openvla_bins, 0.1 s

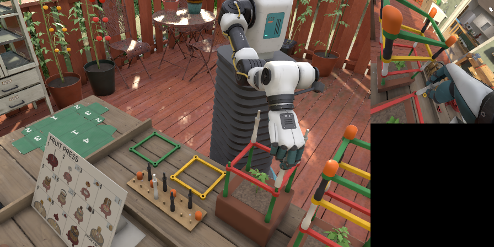R 259 100 711, 0 82 57, 10 57 -82, 5, tips 15 34 124, 25 55 126, 6 53 125, -10 43 56, -22 42 51. Base. Camera 869, 0 -81 -59

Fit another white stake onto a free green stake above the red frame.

128 129 129 128 129 126 0 128 128 128 128 128 128 128 128 128 128 128 128 128 128 128 128 128 128
